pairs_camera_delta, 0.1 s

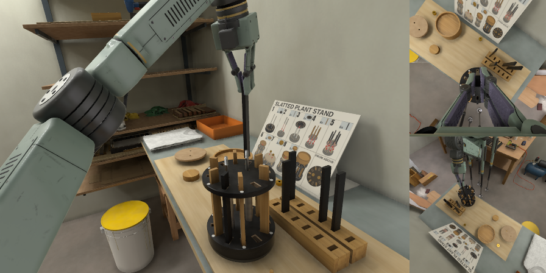R 95 -124 551, 25 80 54, 84 9 -53, 8. Base. Camera 1272, -9 -95 -31

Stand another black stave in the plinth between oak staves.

position x=+3 y=+11 z=+7 rotation rx=+0.1 ry=+0.0 rz=-0.2 grip=-8 | base forward=+0 left=+0 turn_left=+0.0
